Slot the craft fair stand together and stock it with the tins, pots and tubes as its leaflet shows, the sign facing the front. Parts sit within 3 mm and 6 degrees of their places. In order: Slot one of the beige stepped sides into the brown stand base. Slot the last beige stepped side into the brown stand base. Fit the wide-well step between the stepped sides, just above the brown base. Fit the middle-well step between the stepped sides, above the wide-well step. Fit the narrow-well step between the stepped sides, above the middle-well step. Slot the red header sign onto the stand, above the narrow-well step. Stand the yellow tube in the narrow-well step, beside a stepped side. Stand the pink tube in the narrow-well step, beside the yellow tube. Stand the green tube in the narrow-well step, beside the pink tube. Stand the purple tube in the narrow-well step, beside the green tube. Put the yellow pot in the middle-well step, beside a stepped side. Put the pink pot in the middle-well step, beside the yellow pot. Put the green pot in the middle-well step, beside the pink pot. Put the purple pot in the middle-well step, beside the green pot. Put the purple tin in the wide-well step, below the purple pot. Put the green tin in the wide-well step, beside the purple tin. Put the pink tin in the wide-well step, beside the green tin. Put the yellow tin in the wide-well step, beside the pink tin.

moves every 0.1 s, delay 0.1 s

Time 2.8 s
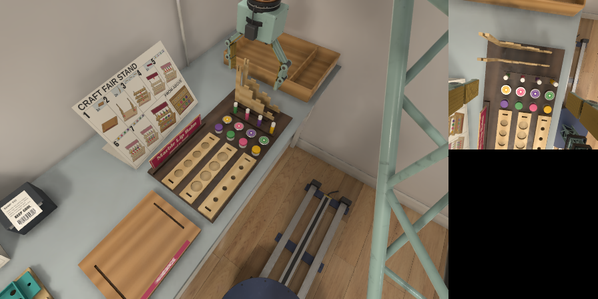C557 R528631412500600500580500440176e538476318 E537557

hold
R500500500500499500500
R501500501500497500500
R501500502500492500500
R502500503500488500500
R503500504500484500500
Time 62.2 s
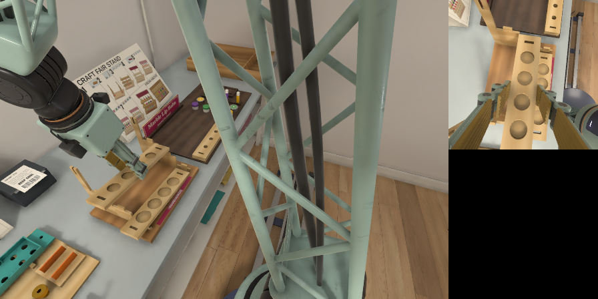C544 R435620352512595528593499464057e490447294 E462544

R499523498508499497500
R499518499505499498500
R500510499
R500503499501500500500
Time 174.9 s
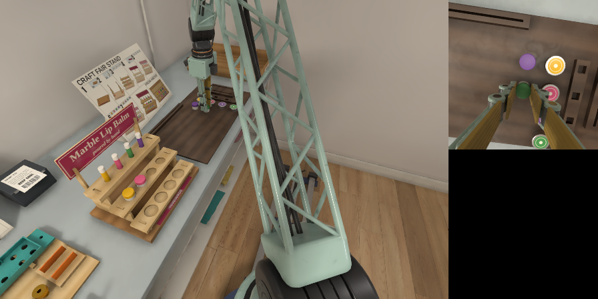C544 R478649483500600500538500593031e503496391 E462544

R499479484
R498476469
R497475456
R496478449499500500500
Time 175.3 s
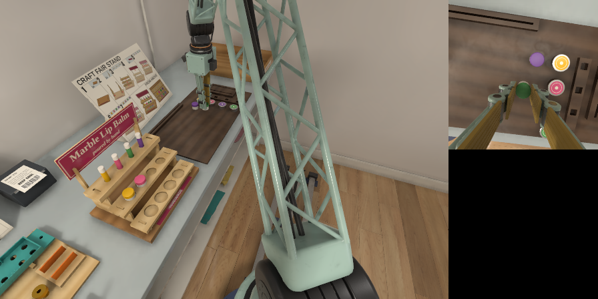C544 R478641475500600502538499593031e504489384 E462544

R494482446
R492484445
R491486445
R490487445
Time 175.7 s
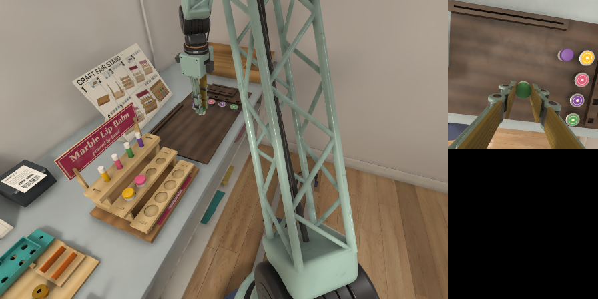C544 R475634453500600503538497593031e504474367 E462544

R488487445
R486488445
R485489446
R484490446
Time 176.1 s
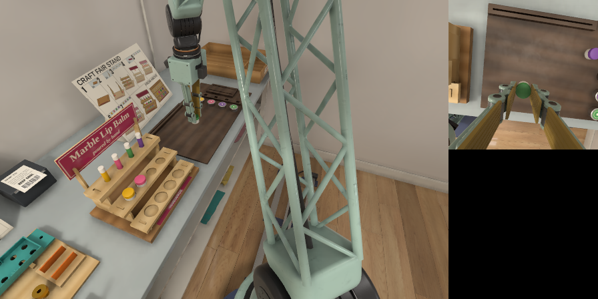C544 R470628430500600503538498592031e503464351 E462544

R482491446
R481492446
R479493447
R477493447
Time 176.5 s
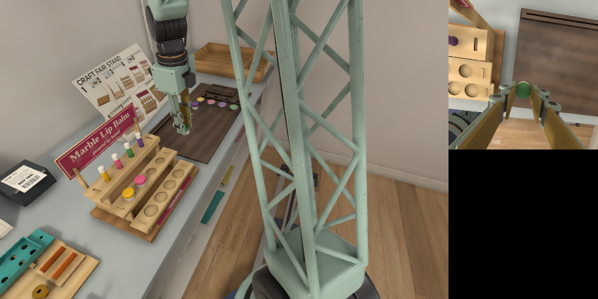C544 R463625408501600503538497593031e502456336 E462544

R475495448
R475496448
R473498450
R472500450
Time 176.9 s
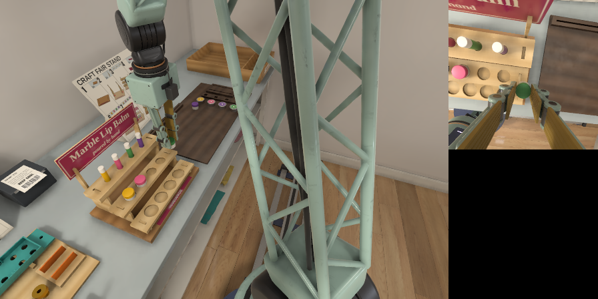C544 R453623387501600503538497592031e500451322 E462544

R472504455
R476508460
R482511474
R490511486
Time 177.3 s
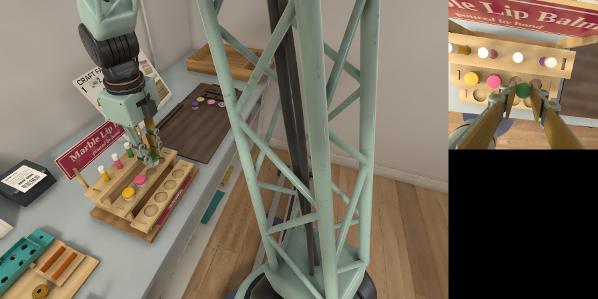C544 R443624369501600502538497593031e496450313 E462544

R496508495
hold
hold
hold
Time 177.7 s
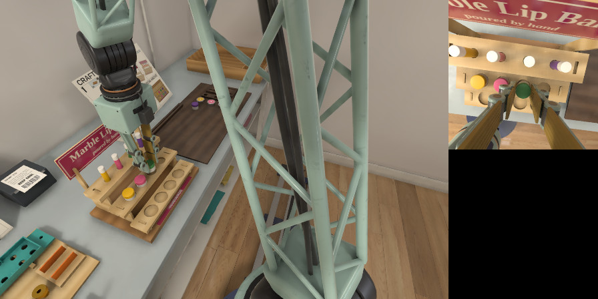C544 R441627367500600500538500593031e493451314 E462544

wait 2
R500503500
R500507500
R500508500
R500507500
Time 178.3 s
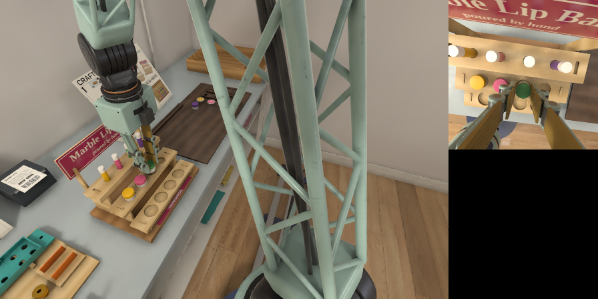C544 R441628367500600500538500593031e492451315 E462544

R500507500
R500508500
hold
hold
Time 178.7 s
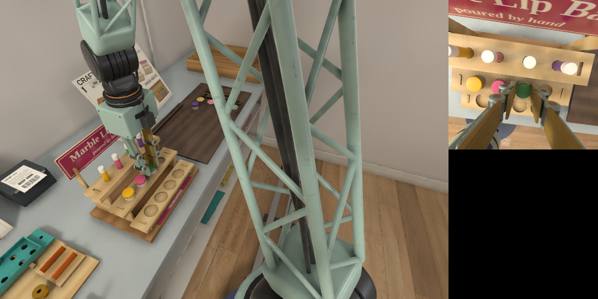C544 R441631367500600500538500593031e490452317 E462544

hold
R500501500500500500510
R500501500500500500507
hold
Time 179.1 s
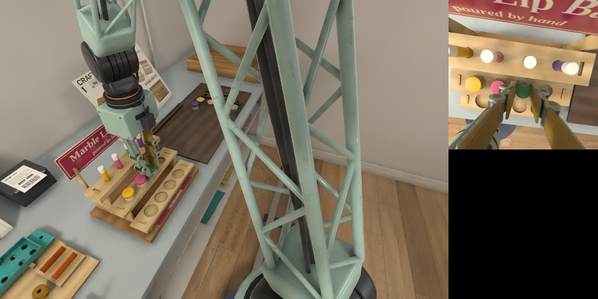C544 R441632367500600500538500593031e490452317 E462544

hold
R500499500
R500493500
R501486502
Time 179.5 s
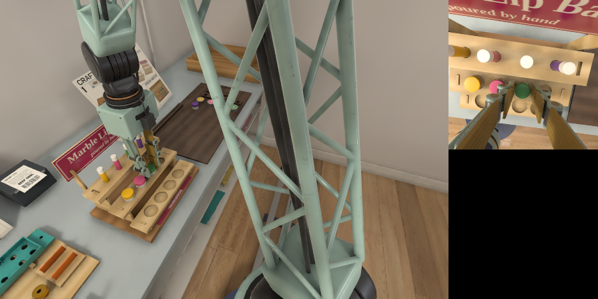C544 R441631367500600500538500593039e490452317 E462544

R506480512
R512477526
R518482540
R521490549
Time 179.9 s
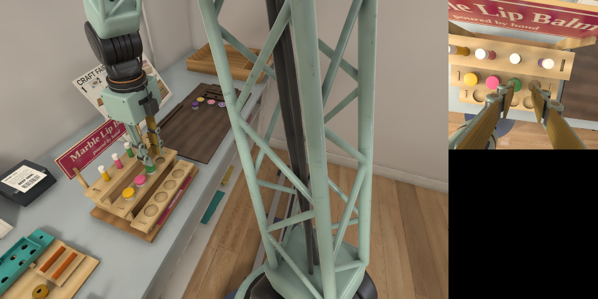C544 R445623374500600500538500593039e495450315 E462544

R522497554
R522499556501500499503
R520502556501500499503
R518503556
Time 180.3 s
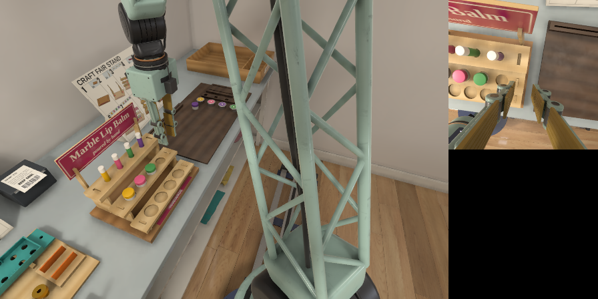C544 R453621396499600498538502593041e499453326 E462544

R516504557
R514505558
R513507558
R511507558503500499503
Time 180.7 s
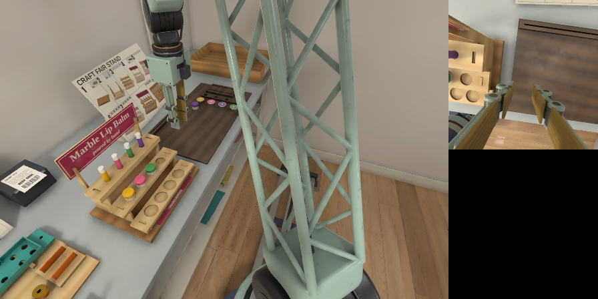C544 R460623419499600497538503593042e500459340 E462544

R510508558
R508509558
R507510558
R505510559
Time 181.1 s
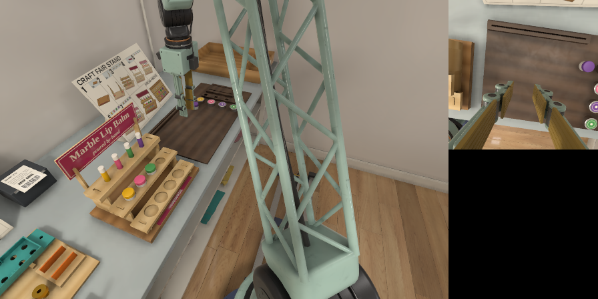C544 R463626443500600498537502593045e499468356 E462544

R504512559
R503513558
R501515558
R500517557
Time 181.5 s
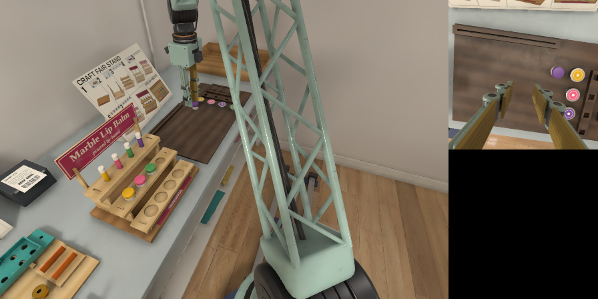C544 R465630467500600498538502593045e499480373 E462544

R498520552
R499521545
R498519531
R498516517
